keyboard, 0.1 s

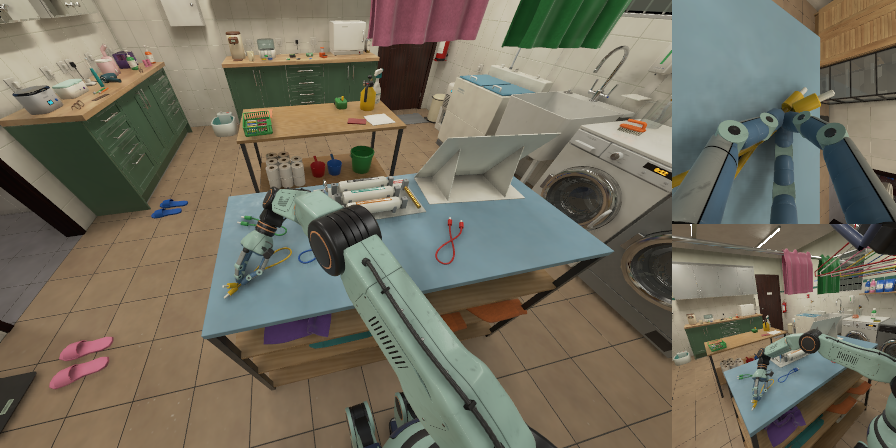R -278 587 346, -43 60 -68, -89 -39 21, 0, tips 0 -7 148, 2 3 147, -8 5 149. Base. Head -12 46. Camera 609, 0 72 70, 100 0 0

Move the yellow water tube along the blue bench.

> z17
